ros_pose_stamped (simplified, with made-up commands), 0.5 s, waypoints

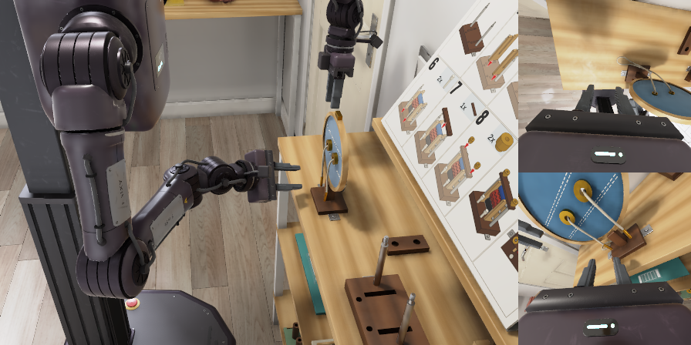R 400 68 65, 83 43 -35, 9 -73 -68, 32. L 494 229 179, -6 -19 -98, 13 -98 18, 39. Base. Camera 313 -899 809, 0 80 -60, 100 0 1
right_pose: {position: {x: 0.4003, y: 0.0679, z: 0.0654}, orientation: {x: -0.811, y: 0.135, z: -0.455, w: 0.343}}
right_gripper: {position: 0.0325}
left_pose: {position: {x: 0.4941, y: 0.2292, z: 0.1789}, orientation: {x: 0.993, y: 0.060, z: -0.036, w: 0.093}}
left_gripper: {position: 0.0386}
base: {forward: 0.0000, left: 0.0000, turn_left: 0.000}

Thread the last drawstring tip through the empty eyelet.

right_pose: {position: {x: 0.3832, y: 0.0050, z: 0.1169}, orientation: {x: -0.868, y: 0.062, z: -0.437, w: 0.228}}
right_gripper: {position: 0.0385}
left_pose: {position: {x: 0.4943, y: 0.2287, z: 0.1790}, orientation: {x: 0.993, y: 0.060, z: -0.035, w: 0.093}}
base: {forward: 0.0001, left: 0.0000, turn_left: 0.000}
